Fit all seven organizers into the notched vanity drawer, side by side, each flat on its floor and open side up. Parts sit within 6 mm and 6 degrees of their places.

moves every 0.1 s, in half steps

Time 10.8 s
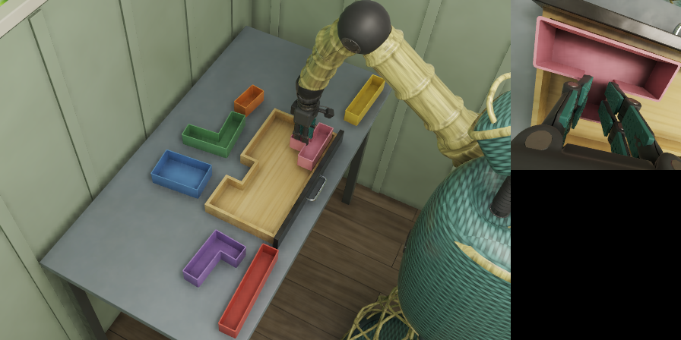C552 R542863574501600500453500412028e558701514

R506526499
R504522498
R502514499
R500506500
hold
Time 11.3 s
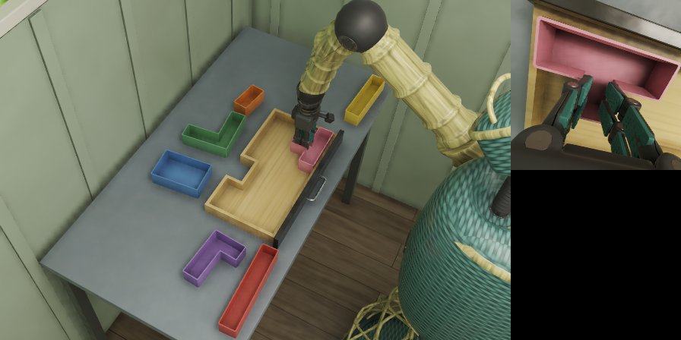C552 R543867574501600500453500412029e557704518

hold
R500500500501500502490
R500500500501500502490
R500500500500500500490
R499500498500500500488
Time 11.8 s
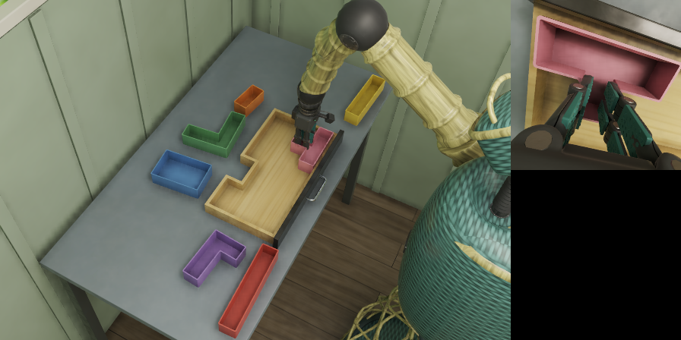C552 R543868574500600500453500412019e557704519

hold
hold
R502488499
R500466500
R511442510500486500500
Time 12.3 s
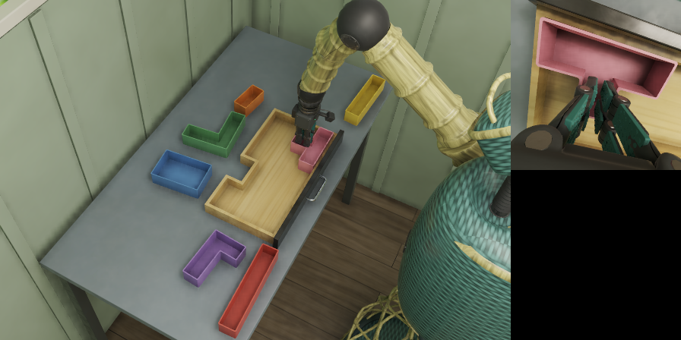C552 R543864574500600500453500412009e559702517

R533424529500460500500
R559428552500438500500
R583452574499428498500
R595478586499426498500
R599494591500426500500
